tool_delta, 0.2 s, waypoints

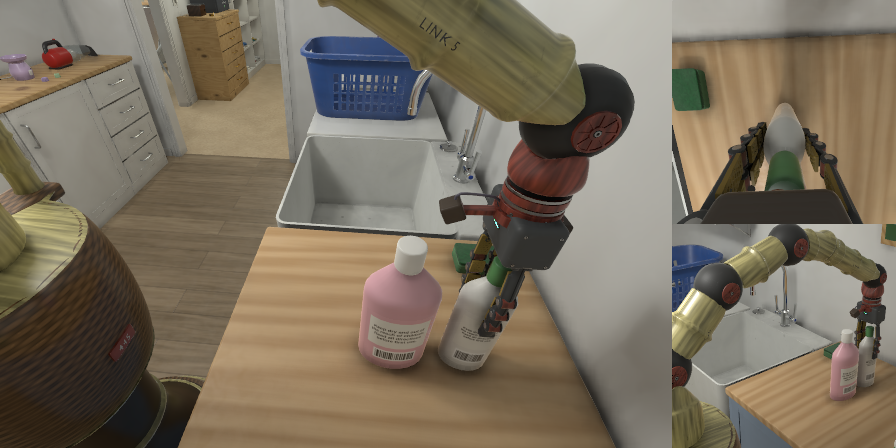R 215 383 282, 1 100 -1, -9 0 -100, 54. Camera 522, 1 64 77, 100 -1 0

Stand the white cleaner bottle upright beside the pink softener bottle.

R500500501500500500522
